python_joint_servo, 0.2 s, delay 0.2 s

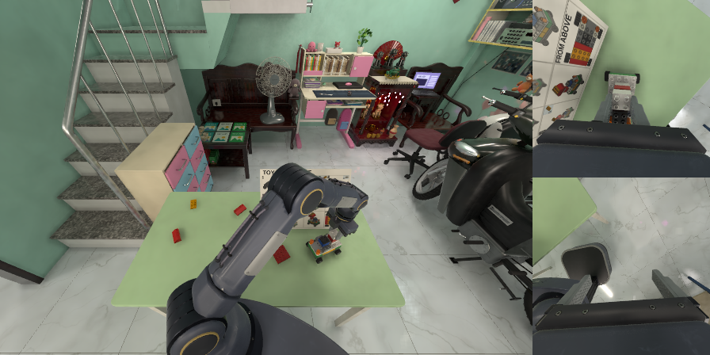R joints 10 -17 -27 115 -25 69 -24, 221 -441 1014, 0 1 -100, -10 -99 -1, 110. L joints -37 64 -12 71 -8 56 -8, 516 -71 840, 0 0 -100, -69 -72 0, 31. Torso joints 486. Base. Camera 48 32 1506, 67 30 -68, 40 -91 0
right.servo_j([0.172, -0.292, -0.465, 2.005, -0.431, 1.213, -0.414])
right.gripper.move(0.110)
left.servo_j([-0.641, 1.121, -0.204, 1.234, -0.144, 0.981, -0.140])
left.gripper.move(0.031)
torso.move(0.486)
base.move(0.000, 0.000, 0.000)

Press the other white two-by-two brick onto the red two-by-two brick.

right.servo_j([0.172, -0.289, -0.465, 2.002, -0.430, 1.213, -0.415])
left.servo_j([-0.634, 1.144, -0.203, 1.233, -0.144, 0.959, -0.140])
left.gripper.move(0.020)
